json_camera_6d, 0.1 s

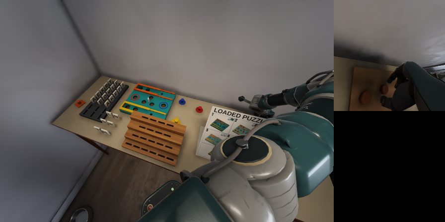R 579 61 762, 19 77 61, 85 -44 30, 20, tips 15 22 125, 15 71 126, 6 44 74, -10 40 66, -21 39 59. Base. Head -34 54. Camera 691, 0 -58 -82
{"arm": {"position": [0.579, 0.061, 0.762], "rotation": [-0.495, -0.459, 0.738, 0.849, -0.437, 0.298], "gripper": 0.020, "thumb": [0.015, 0.022, 0.125], "index": [0.015, 0.071, 0.126], "middle": [0.006, 0.044, 0.074], "ring": [-0.010, 0.040, 0.066], "little": [-0.021, 0.039, 0.059]}, "base": [0.000, 0.000, 0.000], "head": [-0.602, 0.951]}

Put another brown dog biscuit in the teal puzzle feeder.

{"arm": {"position": [0.579, 0.066, 0.768], "rotation": [-0.496, -0.459, 0.737, 0.849, -0.437, 0.298], "gripper": 0.020, "thumb": [0.016, 0.023, 0.125], "index": [0.015, 0.071, 0.125], "middle": [0.006, 0.044, 0.074], "ring": [-0.010, 0.040, 0.066], "little": [-0.021, 0.039, 0.059]}, "base": [0.000, 0.000, 0.000], "head": [-0.600, 0.951]}
